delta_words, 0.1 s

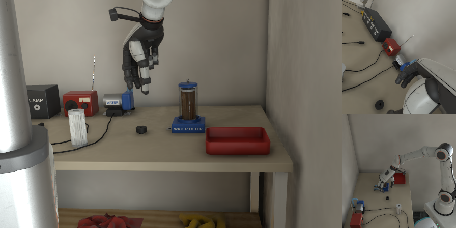R -102 180 1048, 1 100 1, -41 -1 91, 74, tips 21 19 176, 34 114 178, 9 114 178, -14 58 92, -31 57 83. Camera 1131, -1 25 97, 100 4 0

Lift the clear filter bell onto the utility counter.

R right 20 up 43 away 3 tipaway 1 ccw 2 tipright 2t500500500i500500500m500500500r500500501l500499501
